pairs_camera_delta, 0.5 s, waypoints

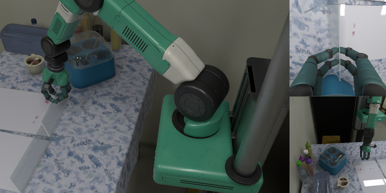R -337 4 1285, -17 71 68, -97 -24 1, 0, tips 18 -5 143, 18 7 143, -18 7 144, -18 -6 143. Camera 959, 4 -74 -68

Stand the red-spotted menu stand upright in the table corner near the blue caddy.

position x=+16 y=-22 z=-25 rotation rx=+7.2 ry=-5.2 rz=+4.7 thumb thumb_x=+0 thumb_y=+25 thumb_z=-17 index index_x=+0 index_y=-38 index_z=-30 middle middle_x=+0 middle_y=-38 middle_z=-30 ring ring_x=+0 ring_y=+36 ring_z=-28
